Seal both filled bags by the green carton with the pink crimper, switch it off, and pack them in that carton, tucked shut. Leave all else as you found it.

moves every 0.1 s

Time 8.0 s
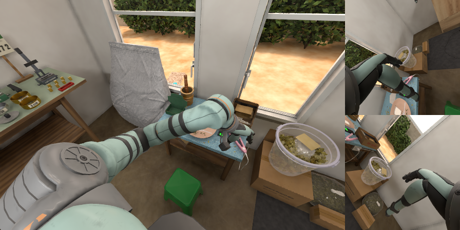C546 R694629233513595528521470593080t513490603i518589604m503590605e616580187 L548610317500600501402500482080t513510603i518411604m503411605e461603321 E539540

B500501500
B499506500
B498513500
B498519500
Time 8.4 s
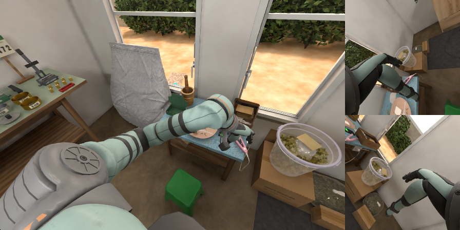C546 R693630234512595528521470593080t513490603i518589604m503590605e614580188 L547610317500600501402500482080t513510603i518411604m503411605e460603322 E539540

B497525500
B496532501
B495537501
B494542500
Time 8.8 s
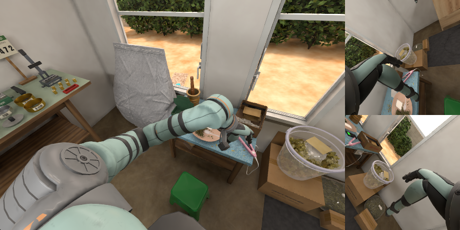C546 R694629234512595528521470593080t513490603i518589604m503590605e613580189 L547610317500600501402500482080t513510603i518411604m503411605e458603322 E539540

B494548500
B493553501
B493556501
B493560501
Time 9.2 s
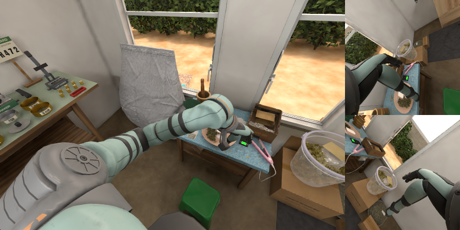C546 R694629233513595528521470593080t513490603i518589604m503590605e615580187 L547610317500600501402500482080t513510603i518411604m503411605e461603321 E539540

B492563501
B491566500
B491568500
B491569501
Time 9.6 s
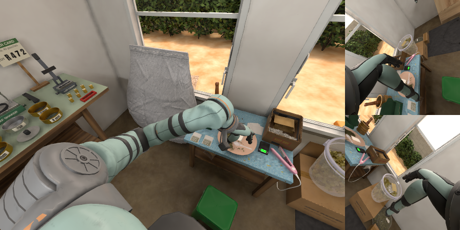C546 R694629233513595528521470593080t513490603i518589604m503590605e615580187 L547610317500600501402500482080t513510603i518411604m503411605e461603321 E539540

B491570501
B491570501
B491570501
B491569501
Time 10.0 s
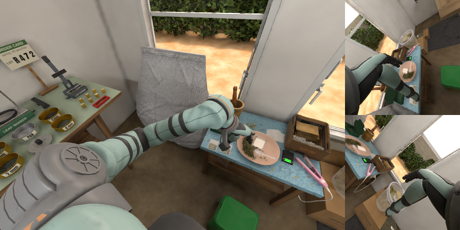C546 R694629233513595528521470593080t513490603i518589604m503590605e616580187 L548610317500600500402500482080t513510603i518411604m503411605e461603321 E539540

B492567501
B492565501
B492562500
B492558500
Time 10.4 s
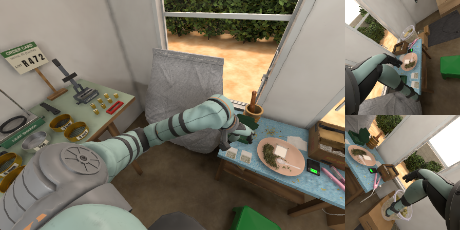C546 R694629233513595528521470593080t513490603i518589604m503590605e616580187 L548610317500600500402500482080t513510603i518411604m503411605e462603320 E539540

B493555501
B493551501
B494546500
B495540500
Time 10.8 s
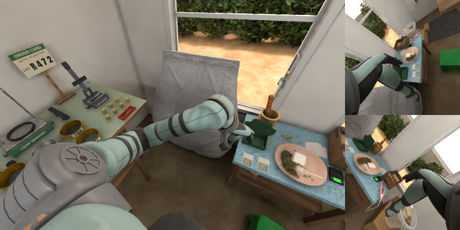C546 R694629233513595528521470593080t513490603i518589604m503590605e617580187 L548610317500600500402501482080t513510603i518411604m503411605e462603320 E539540

B496535501
B496529501
B497523500
B498516500
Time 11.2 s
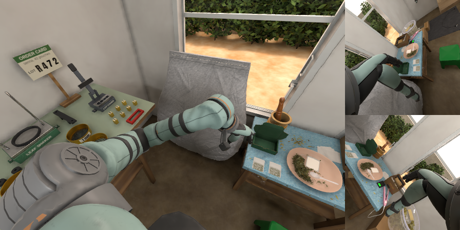C546 R694629233513595528521470593080t513490603i518589604m503590605e617580187 L548610317500600500402501482080t513510603i518411604m503411605e462603320 E539540

B499510500
hold
hold
hold
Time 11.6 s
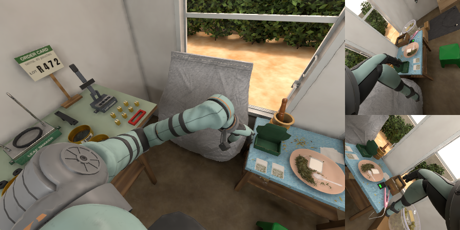C546 R694629233513595528521470593080t513490603i518589604m503590605e617580187 L548610317500600500402500482080t513510603i518411604m503411605e462603320 E539540

hold
hold
hold
E493499
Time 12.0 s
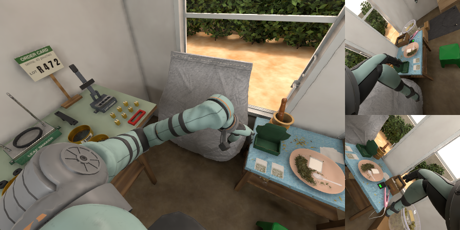C546 R694629233513595528521470593080t513490603i518589604m503590605e616580187 L548610317500600501402500482080t513510603i518411604m503411605e461603321 E539540

E471494
E439488
E406482
E381478
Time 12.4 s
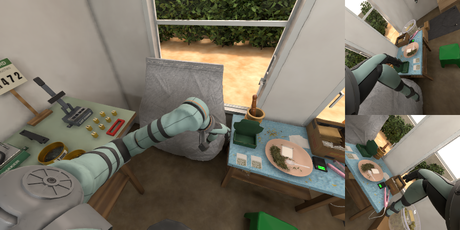C545 R688630274506595530500470595080t513490603i518589604m503590605e622581213 L527611325500600501408500461080t513510603i518411604m503411605e442604310 E527538

E367475
E368475
E382478
E408483
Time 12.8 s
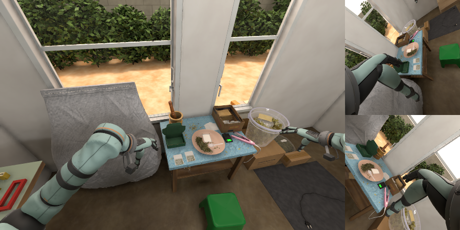C539 R634631366489595529449470581080t513490603i518589604m503590605e611583279 L472613323500600501443500418080t513510603i518411604m503411605e407605265 E494532

E443489
hold
hold
hold
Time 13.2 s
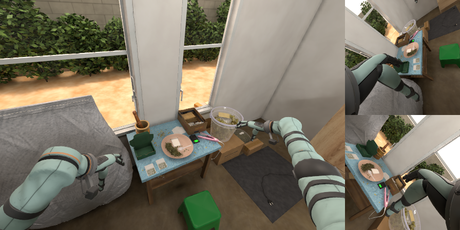C537 R605632389484595526435470569080t513490603i518589604m503590605e599584299 L454614315500600500460500408080t513510603i518411604m503411605e402606246 E483530

hold
hold
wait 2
B505500500
B515500500
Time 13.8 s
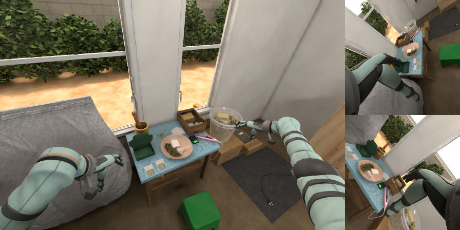C537 R604632390484595526434470569080t513490603i518589604m503590605e599584300 L453613316500600501460501408080t513510603i518411604m503411605e402607246 E483530

B527500501
B537501501
B545501501
B552501502
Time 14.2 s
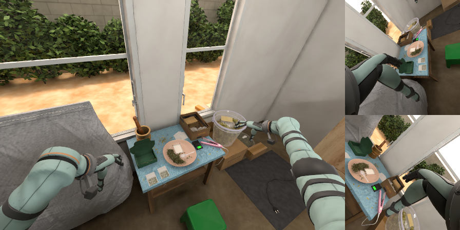C537 R604632390484595526434470569080t513490603i518589604m503590605e599583297 L453614316500600500460500408080t513510603i518411604m503411605e403606243 E483530

B556501502
B559501502
B559500502
B556500501
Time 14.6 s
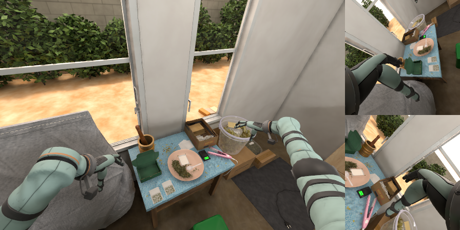C537 R605632389484595526434470569080t513490603i518589604m503590605e600583296 L453614315500600500460500408080t513510603i518411604m503411605e403606242 E483530

B551501501
B545501501
B536501501
B525500501
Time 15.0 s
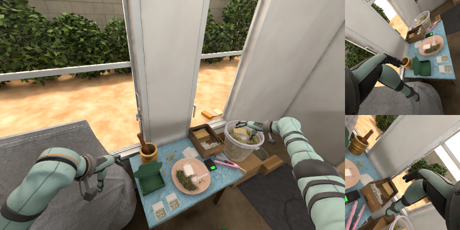C537 R605633388484595526434470569080t513490603i518589604m503590605e600584296 L454614314500600500460500408080t513510603i518411604m503411605e403606242 E483530

B515500501
hold
hold
hold
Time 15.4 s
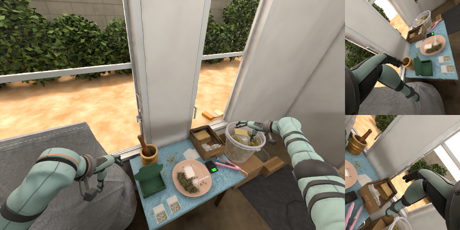C537 R605632389484595526434470569080t513490603i518589604m503590605e599584299 L453613315500600501460500408080t513510603i518411604m503411605e402606245 E483530

hold
hold
hold
hold
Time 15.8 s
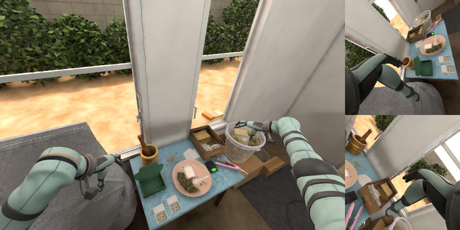C537 R604632389484595526434470569080t513490603i518589604m503590605e599583299 L453614315500600500460500408080t513510603i518411604m503411605e402606245 E483530

hold
R499497497
R499500498e498502502 L499501499e497499502
R498505499e498508502 L499506500e491499503
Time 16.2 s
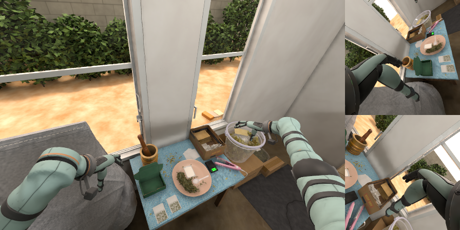C537 R604632389484595526434470569080t513490603i518589604m503590605e599584299 L453614315500600501460500408080t513510603i518411604m503411605e401606246 E483530

R498511499e500517501 L500511500e488503505
R499516499e501525499 L499516499e487508507
R499519499500500500500e502530499 L499520499499500500500e487513507
R500522498e501531500 L500522499e488515507
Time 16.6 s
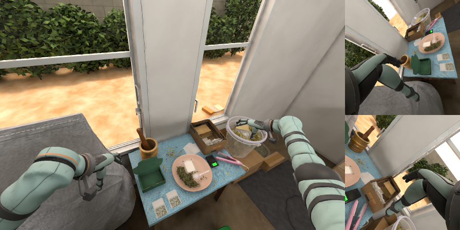C539 R606633384484595525434471569080t513490603i518589604m503590605e601585293 L455614310500600500460499408080t513510603i518411604m503411605e397600243 E483530

R500523498500500500500e501529501 L500523499e489516506
R499521498e502528500 L499522499e490517506
R499517499e503528499 L499518498500500499500e491517507
R499516499500500500500e503528500 L499517499e491517509
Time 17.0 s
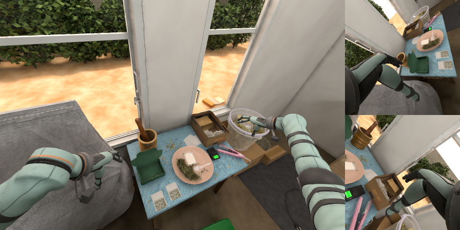C542 R608631378485596525434471570080t513490603i518589604m503590605e604587286 L457612304500600500460500408080t513510603i518411604m503411605e395596240 E483530

R499518498e503529500 L500519499e492518510
R499519499500500500500e503529500 L500520499e492518509
R500520499e503528500 L499520499e492519510
R500519498e503529500 L499520499e492519510
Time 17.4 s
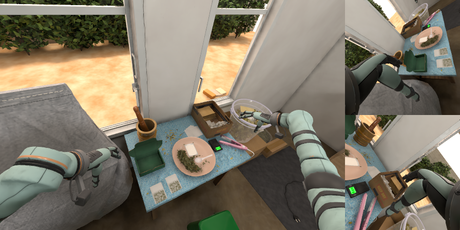C545 R611628371485596525435471570080t513490603i518589604m503590605e609587278 L459609298500600499460500408080t513510603i518411604m503411605e393591237 E483530

R499518498e503528500 L500518499e493518511
R499516499e504525500 L500516499e493517512
R500517499e504525501 L499518499e493518512
R500518499e503527501 L499519499499500500500e492519512
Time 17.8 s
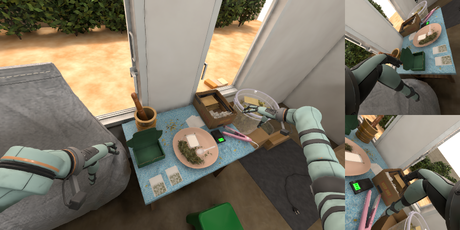C548 R613624363485596525435471571080t513490603i518589604m503590605e613586269 L461605291500600499459499409080t513510603i518411604m503411605e391586235 E483530

R499519498e503527501 L500519499e493518513
R499518499e503525501 L500518499e492517512
R500516499e504524501 L500517499e492516512
R500515498e504524501 L499516498e492516513
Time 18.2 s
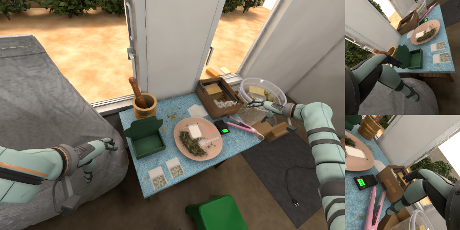C552 R616620355485596525436471571080t513490603i518589604m503590605e617585261 L464600284500600499459499409080t513510603i518411604m503411605e390581235 E483530

R499515499e504524501 L499516499e493517514
R499516499e504524501 L501517499e503535512
R499515499e504524501 L500519499e516559507
R499513499e505523501 L499524500499500499500e514556506
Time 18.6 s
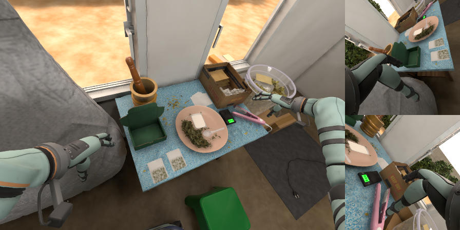C556 R619611345485596525436472572080t513490603i518589604m503590605e622579250 L466593276501600498458499409080t513510603i518411604m503411605e393580232 E483530

R499509499e506521501 L499525501498500499500e504538511
R500504499501500500500e504514501 L499518500498500500500e500522509
R500499499502500501500e501506501 L499508499e500510503
R500496498 Le501503498
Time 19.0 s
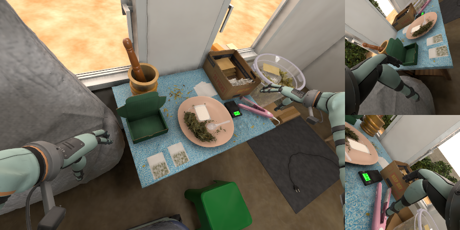C559 R621603340485595527437470572080t513490603i518589604m503590605e626575243 L467591271501600496457497410080t513510603i518411604m503411605e395581231 E483530

hold
hold
hold
hold
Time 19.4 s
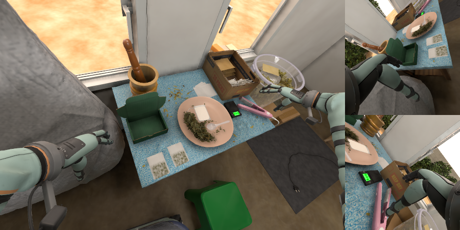C558 R621604340485595527437470571080t513490603i518589604m503590605e626576243 L467591272501600496457497410080t513510603i518411604m503411605e395582231 E483530

L500499499
Ri501500500
Rm501500500
Ri502500500m502500500
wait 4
R501508504t500501500i500497501m500499500
